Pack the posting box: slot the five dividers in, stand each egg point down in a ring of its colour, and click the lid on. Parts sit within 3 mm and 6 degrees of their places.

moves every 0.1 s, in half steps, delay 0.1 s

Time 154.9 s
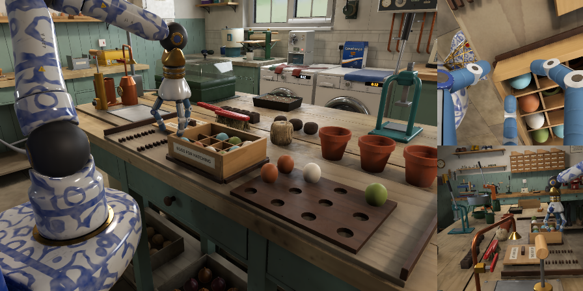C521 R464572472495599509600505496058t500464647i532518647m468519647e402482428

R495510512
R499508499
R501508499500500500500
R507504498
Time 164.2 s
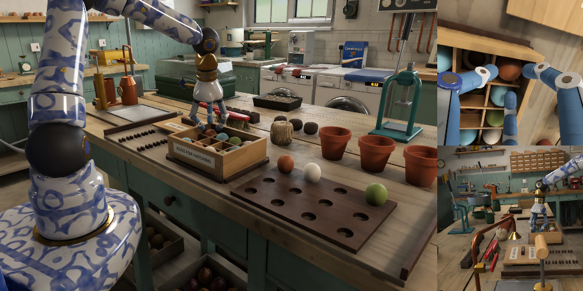C521 R490571483500598522587489549038t500474646i523513647m475515647e424481431

hold
R500500500
hold
R505500497t500496500i503502500m498501500
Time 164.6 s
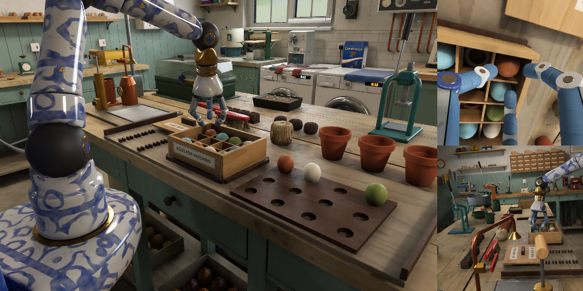C521 R490569483500598522587489549038t500473646i524513647m476514647e424481431

R524496479500492497500t500491500i508505500m493504500
R547494456497482495500t500491500i508505500m492504500
R574494432494468495500
R592498416493456493500
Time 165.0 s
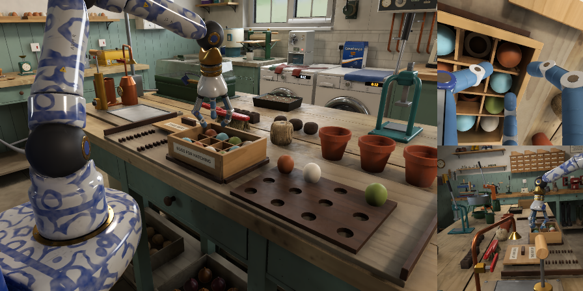C521 R496568477500598521582488556054t500465646i531518647m470517647e429481430

R601500408491450492500e566514508
R601500405491448492500e570520509
R601500405491448492500e575524506
R603502407490446493500
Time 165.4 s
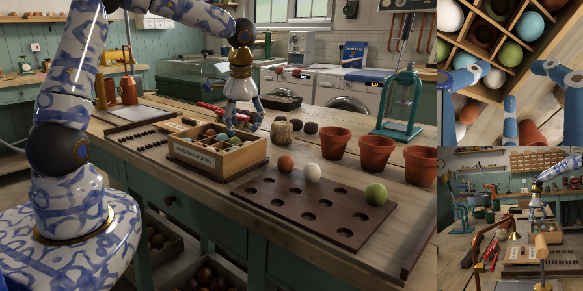C521 R517568458499599515556488582058t500463646i532519647m468518647e445485431

R601504408491446495500
R601506408491448495500
R601508405493448496500
R597512410493450496500
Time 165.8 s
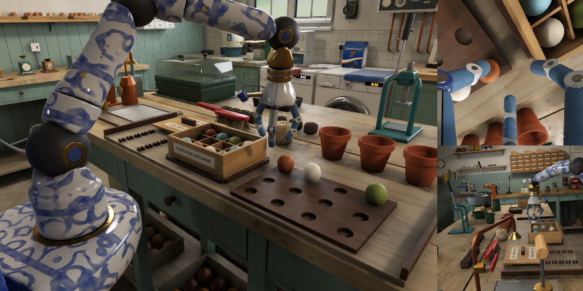C521 R539569439498600509521492598058t500463646i532519647m468518647e464493428

R580520426496462496500e573544479
R555524447497476497500
R528518474497488497500
hold
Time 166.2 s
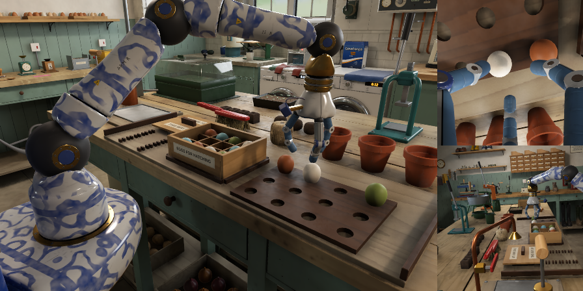C521 R554573425497600505496495600058t500463646i532519647m468518647e476500424

R500500500
R499498501501500499500
hold
hold
